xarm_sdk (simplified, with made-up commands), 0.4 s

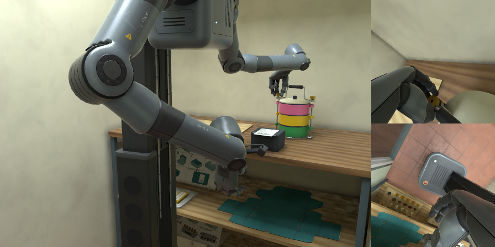R 190 -6 886, 14 92 -36, -29 -31 -91, 35, tips 17 21 124, 26 72 125, 6 73 124, -15 73 121. L 225 767 1048, -1 -2 -100, 72 -70 1, 19, tips 17 -31 123, 25 -66 124, 6 -67 124, -13 -40 67. Base. Camera 356 -883 1244, -35 91 -21, 93 36 -1
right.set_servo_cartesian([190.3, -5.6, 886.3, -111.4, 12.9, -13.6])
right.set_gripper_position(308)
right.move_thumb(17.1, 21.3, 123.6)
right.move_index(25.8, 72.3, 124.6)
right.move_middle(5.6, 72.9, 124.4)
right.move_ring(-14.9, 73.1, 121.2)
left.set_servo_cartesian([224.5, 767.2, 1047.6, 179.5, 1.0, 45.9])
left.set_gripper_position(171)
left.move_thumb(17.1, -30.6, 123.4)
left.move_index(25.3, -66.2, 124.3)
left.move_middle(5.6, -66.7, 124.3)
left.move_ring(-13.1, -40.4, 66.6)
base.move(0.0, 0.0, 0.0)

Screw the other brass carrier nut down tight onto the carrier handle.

right.set_servo_cartesian([189.9, -6.1, 886.4, -111.4, 12.9, -13.6])
right.set_gripper_position(307)
right.move_thumb(17.1, 21.0, 123.6)
right.move_index(25.8, 72.5, 124.6)
right.move_middle(5.6, 72.9, 124.3)
right.move_ring(-15.3, 73.0, 121.2)
left.set_servo_cartesian([222.4, 763.6, 1046.2, 178.7, 0.0, -5.3])
left.set_gripper_position(12)
left.move_thumb(20.1, -55.0, 113.6)
left.move_index(24.2, -53.4, 120.1)
left.move_middle(5.6, -53.3, 119.1)
left.move_ring(-13.2, -40.4, 61.4)
